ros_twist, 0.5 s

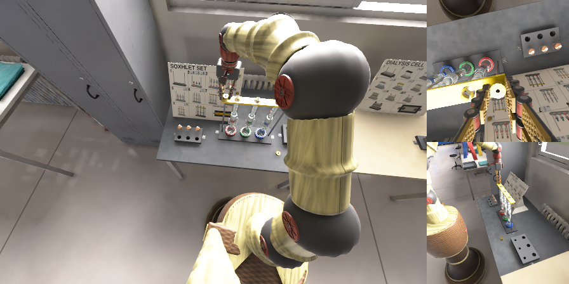R 566 311 1110, 0 0 -100, -3 100 0, 25. Base. Camera 34 213 1736, 40 12 -91, 29 -96 0

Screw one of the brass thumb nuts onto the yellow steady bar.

twist: {linear: {x: -0.001, y: 0.000, z: 0.000}, angular: {x: 0.00, y: 0.00, z: -2.14}}
gripper: {position: 0.015}
cmd_vel: {linear: {x: 0.000, y: 0.000}, angular: {z: 0.000}}
